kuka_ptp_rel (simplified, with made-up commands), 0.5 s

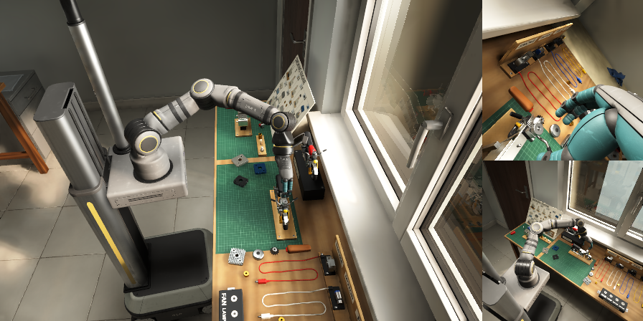R joints -24 69 -82 77 36 67 53, 500 -252 184, -8 3 -100, -15 -99 -2, 47, tips 12 9 104, 20 69 106, 5 69 106. Torso joints 526. Base. Camera 264 -956 998, 10 72 -68, 98 -19 -5

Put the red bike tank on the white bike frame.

PTP_REL {A1 -23.50, A2 -11.01, A3 -2.31, A4 20.02, A5 -4.44, A6 -8.91, A7 -22.82}
GRIP(48.1)
SET_torso({t1 0.9})
